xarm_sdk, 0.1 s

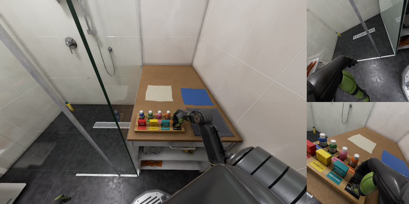R 391 -351 880, 14 24 -96, 94 -33 6, 33, tips 15 22 125, 21 71 126, 4 71 125, -12 72 122, -27 74 109. L 280 321 724, -17 0 -99, -99 0 17, 96, tips 15 12 123, 21 -106 124, 4 -106 125, -13 -107 122, -28 -104 102. Base. Head -27 42. Camera 94 -38 1420, 66 -34 -67, -45 -89 0
right.set_servo_cartesian([391.1, -350.5, 880.2, 176.6, -15.7, 71.6])
right.set_gripper_position(296)
right.move_thumb(15.3, 22.4, 124.6)
right.move_index(21.2, 71.1, 125.8)
right.move_middle(3.8, 70.6, 125.4)
right.move_ring(-12.4, 71.9, 121.7)
right.move_little(-27.2, 74.0, 108.8)
left.set_servo_cartesian([280.3, 320.6, 724.0, 170.1, 0.3, -90.0])
left.set_gripper_position(850)
left.move_thumb(15.0, 12.0, 123.1)
left.move_index(21.1, -105.7, 124.2)
left.move_middle(4.0, -106.2, 125.3)
left.move_ring(-12.6, -106.9, 121.5)
left.move_little(-28.2, -104.4, 102.2)
base.move(0.0, 0.0, 0.0)
head.move(-27.0, 41.9)

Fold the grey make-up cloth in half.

right.set_servo_cartesian([391.8, -350.8, 894.8, 176.5, -15.7, 71.6])
right.set_gripper_position(294)
right.move_thumb(15.0, 22.0, 124.6)
right.move_index(21.2, 71.9, 125.8)
right.move_middle(3.7, 70.6, 125.4)
right.move_ring(-12.3, 71.3, 122.4)
right.move_little(-27.1, 74.0, 108.8)
left.set_servo_cartesian([280.4, 320.6, 723.9, 170.1, 0.3, -90.0])
base.move(0.1, -0.2, 0.0)
head.move(-27.1, 41.8)
